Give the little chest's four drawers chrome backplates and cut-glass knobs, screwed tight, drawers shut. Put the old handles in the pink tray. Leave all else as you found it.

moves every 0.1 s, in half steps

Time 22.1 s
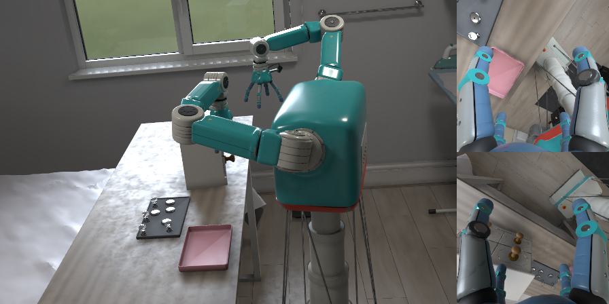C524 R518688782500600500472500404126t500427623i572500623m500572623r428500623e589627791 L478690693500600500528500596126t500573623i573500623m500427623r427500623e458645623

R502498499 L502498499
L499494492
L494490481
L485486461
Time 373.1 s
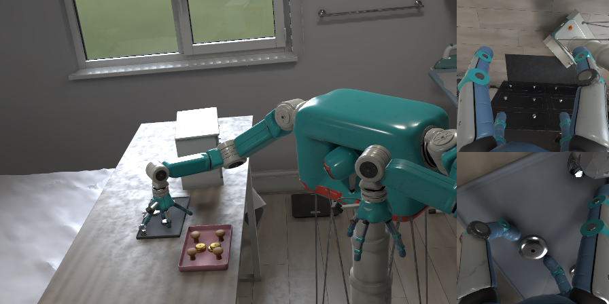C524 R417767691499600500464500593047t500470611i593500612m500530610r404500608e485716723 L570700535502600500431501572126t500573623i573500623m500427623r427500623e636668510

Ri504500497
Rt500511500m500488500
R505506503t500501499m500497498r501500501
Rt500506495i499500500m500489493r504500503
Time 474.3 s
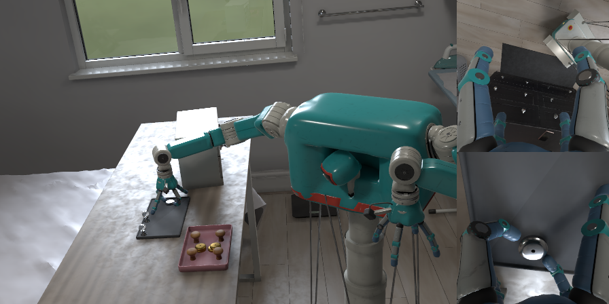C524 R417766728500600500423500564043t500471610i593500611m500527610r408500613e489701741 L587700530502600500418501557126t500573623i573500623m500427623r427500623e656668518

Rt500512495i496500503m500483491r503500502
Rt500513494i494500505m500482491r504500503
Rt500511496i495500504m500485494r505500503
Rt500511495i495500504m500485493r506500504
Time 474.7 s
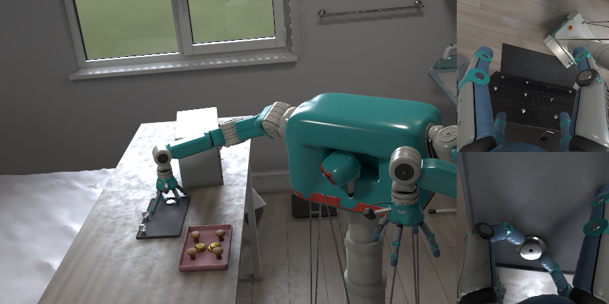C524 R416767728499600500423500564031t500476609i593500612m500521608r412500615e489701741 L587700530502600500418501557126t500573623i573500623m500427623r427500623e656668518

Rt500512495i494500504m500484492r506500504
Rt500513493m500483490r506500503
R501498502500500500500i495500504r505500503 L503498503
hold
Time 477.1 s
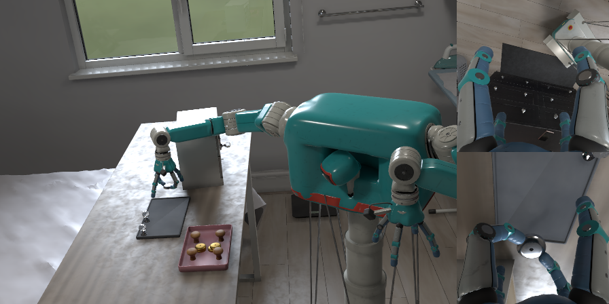C524 R417747728497600500425497566030t500477610i576500622m500521610r425500622e492693746 L587700530502600500418502557126t500573623i573500623m500427623r427500623e656668518

R535406512490524522500
R545388517486530528500
R555382522483536531500
R564384530477540533500
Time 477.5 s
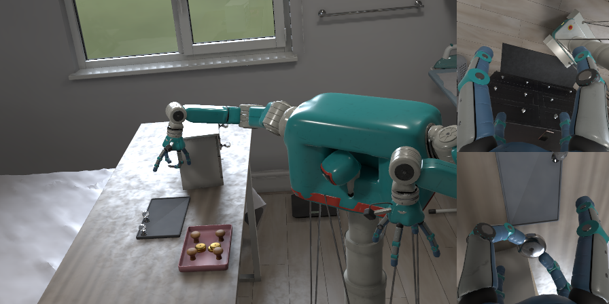C524 R424727731479598495439491579030t500477610i576500622m500521610r425500622e508692753 L587700530502600500418502557126t500573623i573500623m500427623r427500623e656668518

R572392535469542533500
R583402542462544533500
R591414548458546533500
R597432553454544532500
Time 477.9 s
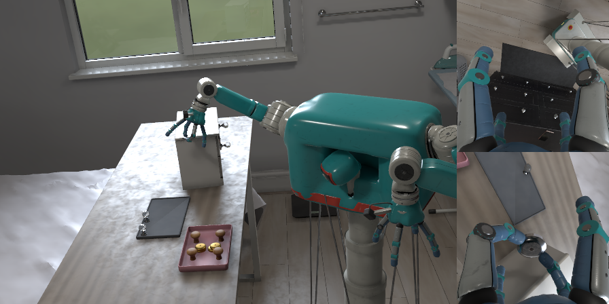C524 R443702740449584483474503596030t500477610i576500622m500521610r425500622e531700754 L587700530502600500418502557126t500573623i573500623m500427623r427500623e656668518

R598448555449542531500
R598466556447540530500
R599482558444540527500
R594502558443538525500
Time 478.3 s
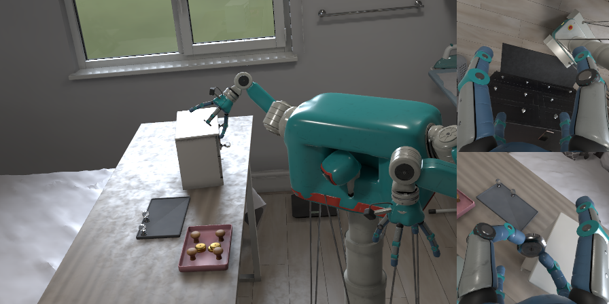C524 R464693751425561474499538592030t500477610i576500622m500521610r425500622e551713744 L587700530502600500418502557126t500573623i573500623m500427623r427500623e656668518

R588522558441536525500
R579546556440534524500
R570566555440532522500e522564417
R555588554440530524500
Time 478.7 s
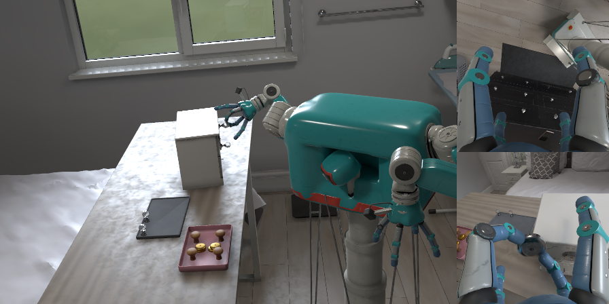C524 R481701763409533475510576565030t500477610i576500622m500521610r425500622e561725727 L587700530502600500418501557126t500573623i573500623m500427623r427500623e656668518

R541606550444528522500
R523620545449526519500
R508626537453522517500
R497622530461518515500e462538455
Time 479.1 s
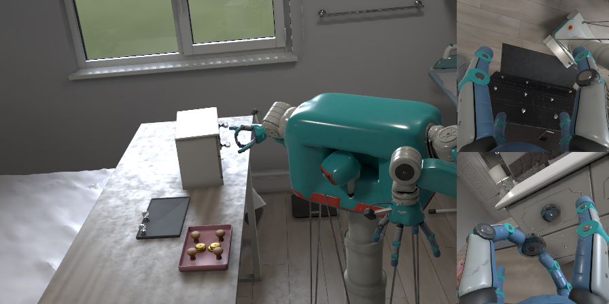C524 R487726773402509485505596529030t500477610i576500622m500521610r425500622e558735714 L587700530502600500418501557126t500573623i573500623m500427623r427500623e656668518

R492608526468514512500e460530467
R492580520477510507500e469522476
R495552512487508504500
R498526507
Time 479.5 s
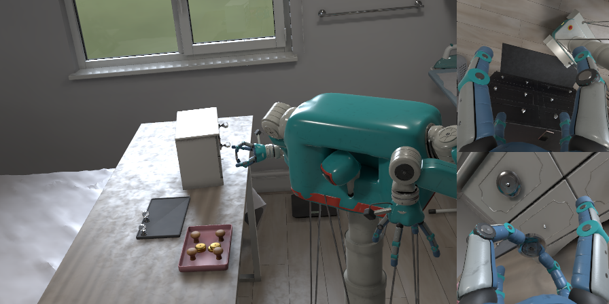C524 R485744777400500492499599511030t500477610i576500622m500521610r425500622e551739712 L587700530502600500418501557126t500573623i573500623m500427623r427500623e656669518

hold
R501500504499500498500
hold
hold
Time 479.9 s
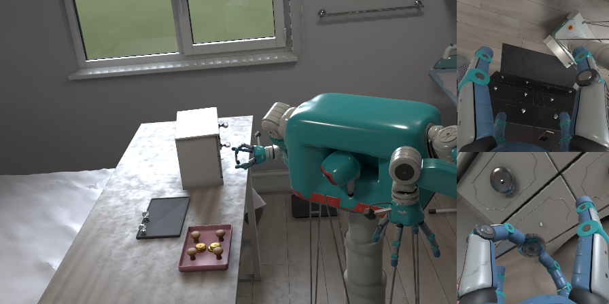C524 R484745777400500493500600510030t500477610i576500622m500521610r425500622e551739712 L587700530502600500418501557126t500573623i573500623m500427623r427500623e656668518

hold
hold
hold
R502500506
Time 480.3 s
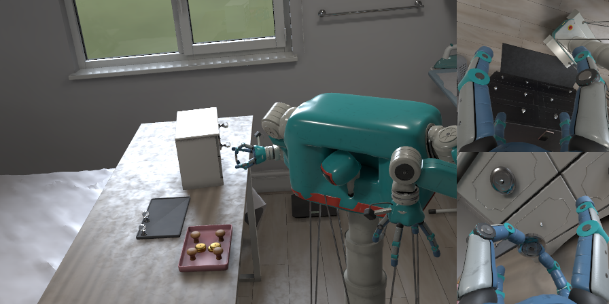C524 R484745777400501493500599510030t500477610i576500622m500521610r425500622e551739712 L587700530502600500418501557126t500573623i573500623m500427623r427500623e656668518

Rt500512494i499500500m500481487
hold
hold
R496502506
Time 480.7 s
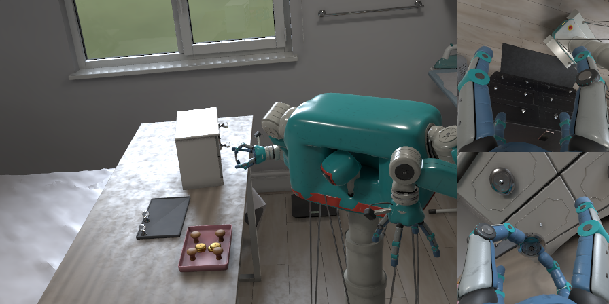C524 R484745777400501493500599510030t500477612i575500622m500520610r425500622e551739712 L587700530502600500418501557126t500573623i573500623m500427623r427500623e656669518

R485502507500502500500t500513491m500482487
R476504510499504498500
R468508512501504496500
R466508513501504496500
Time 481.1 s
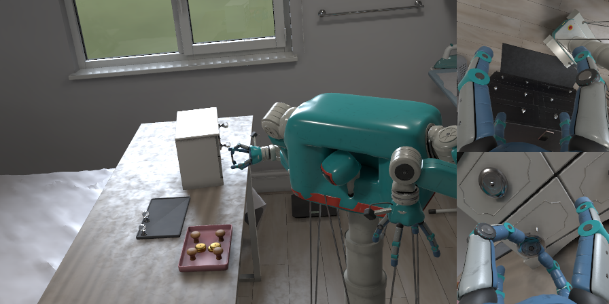C524 R479746779400502495502599510030t500477612i575500622m500520610r425500622e549739713 L587700530502600500418501557126t500573623i573500623m500427623r427500623e656669518

R468506510499504498500
R475504508
R481502506500502500500
R486500502
